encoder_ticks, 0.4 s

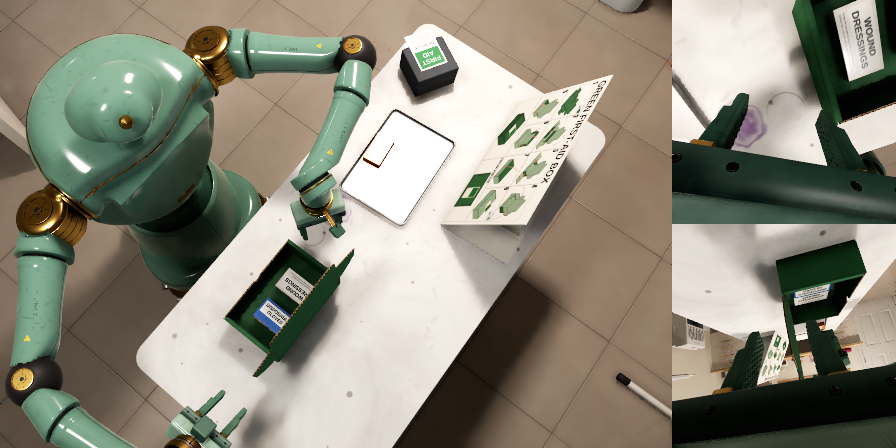R joints 114 52 -96 61 -70 103 -116, 626 -301 926, -2 75 -66, -100 -2 1, 45. L joints 117 37 -96 112 119 -94 70, 525 115 860, 14 -11 -98, -55 -83 2, 71. Torso joints 164. Base. Camera 794 -154 2093, -19 23 -95, 79 62 -1
3339,2644,953,2743,1255,3214,727,45,3377,2471,951,3325,3397,982,2844,71,164,0,0,2048

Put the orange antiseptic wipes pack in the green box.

3340,2644,953,2744,1255,3214,727,45,3319,2731,1007,3384,3443,940,2436,71,164,0,0,2048
